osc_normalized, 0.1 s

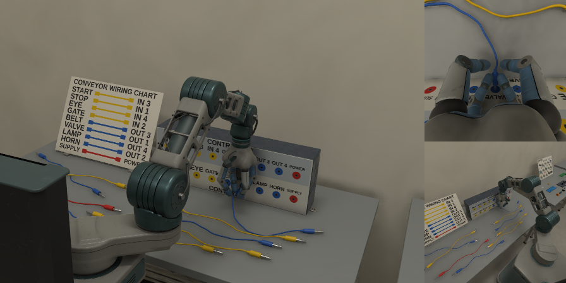R 625 -176 863, 0 0 -100, 75 66 0, 26, tips 0 -27 157, 27 0 158, 0 19 159, -19 0 159. Base. Camera -749 -604 1625, 86 33 -38, 37 -93 5

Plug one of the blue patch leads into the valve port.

[0.000, 0.000, 0.000, 0.000, 0.000, 0.000, 0.85, 0.000, 0.000, 0.000, 0.000, 0.000, 0.000, 0.000, 0.000, 0.000, 0.000, 0.000, 0.000, 0.000, 0.000, 0.000]
